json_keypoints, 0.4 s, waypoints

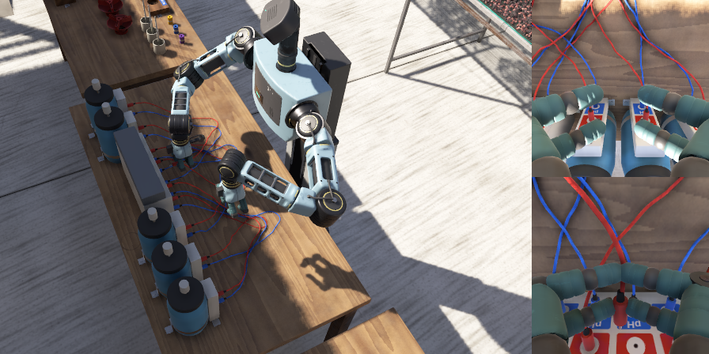R 432 -50 95, 3 -1 -100, 0 100 -1, 0, tips 19 -5 107, 19 6 107, -19 11 107, -19 -11 107. L 382 290 243, 0 0 -100, 0 100 0, 26, tips 19 21 109, 19 -21 109, -19 -21 109, -19 21 109. Base. Camera 755 1123 1626, -30 -52 -80, -89 45 5
{"right": {"points": [428.5, -48.7, 215.2, 431.9, -59.7, 95.4, 431.8, -39.7, 95.2], "thumb": [18.6, -4.6, 107.1], "index": [18.6, 5.7, 107.5], "middle": [-18.6, 11.2, 107.2], "ring": [-18.6, -11.4, 107.2]}, "left": {"points": [382.1, 290.0, 363.0, 382.4, 313.3, 243.0, 382.5, 267.0, 243.0], "thumb": [18.6, 21.2, 109.2], "index": [18.6, -21.3, 109.4], "middle": [-18.6, -21.1, 109.4], "ring": [-18.6, 21.0, 109.4]}, "base": [0.0, 0.0, 0.000]}

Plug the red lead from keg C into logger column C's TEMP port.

{"right": {"points": [445.0, -29.2, 205.8, 449.2, -39.4, 85.8, 449.3, -19.4, 85.8], "thumb": [18.6, 7.0, 96.0], "index": [18.6, -12.8, 88.9], "middle": [-18.6, -7.7, 89.6], "ring": [-18.6, 7.3, 89.6]}, "left": {"points": [382.1, 289.8, 363.0, 382.4, 312.9, 243.0, 382.5, 266.9, 243.0], "thumb": [18.6, 20.9, 109.7], "index": [18.6, -22.1, 109.2], "middle": [-18.6, -21.3, 109.6], "ring": [-18.6, 21.3, 109.6]}}
